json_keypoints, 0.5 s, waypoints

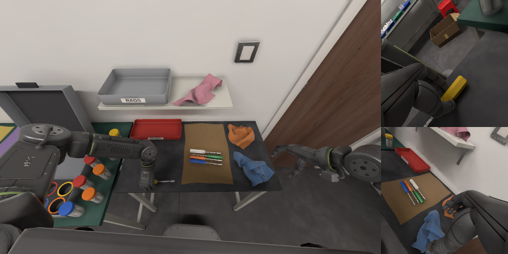R 356 -303 243, -10 21 -97, 92 39 -1, 64, tips 13 1 104, 18 78 105, 3 78 105, -10 78 102, -24 79 90. L 336 217 16, 14 -1 -99, 98 -11 14, 16, tips 13 -25 104, 17 -55 105, 3 -52 106, -11 -49 102, -24 -49 92. Base. Camera 129 3 708, 63 4 -78, 6 -100 0
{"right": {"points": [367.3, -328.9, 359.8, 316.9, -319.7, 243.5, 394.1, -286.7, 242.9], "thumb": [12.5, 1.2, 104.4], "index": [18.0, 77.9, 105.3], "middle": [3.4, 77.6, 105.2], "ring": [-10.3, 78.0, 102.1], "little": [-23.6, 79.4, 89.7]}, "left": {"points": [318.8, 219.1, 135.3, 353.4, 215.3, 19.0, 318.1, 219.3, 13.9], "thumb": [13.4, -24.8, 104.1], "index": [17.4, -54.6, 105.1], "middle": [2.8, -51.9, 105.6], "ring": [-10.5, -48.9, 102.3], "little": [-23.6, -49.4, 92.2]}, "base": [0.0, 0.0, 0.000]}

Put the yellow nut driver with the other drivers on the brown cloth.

{"right": {"points": [367.3, -328.9, 359.8, 316.7, -319.7, 243.5, 394.2, -286.7, 243.0], "thumb": [12.6, 1.0, 104.4], "index": [17.9, 77.8, 105.3], "middle": [3.5, 78.1, 105.4], "ring": [-10.4, 78.5, 102.2]}, "left": {"points": [319.3, 215.7, 151.4, 346.6, 214.1, 34.1, 325.8, 215.5, 31.1], "thumb": [13.9, -41.2, 98.7], "index": [17.3, -46.1, 102.3], "middle": [3.5, -45.5, 103.1], "ring": [-9.8, -45.9, 101.2]}, "base": [-0.1, 0.0, 0.000]}
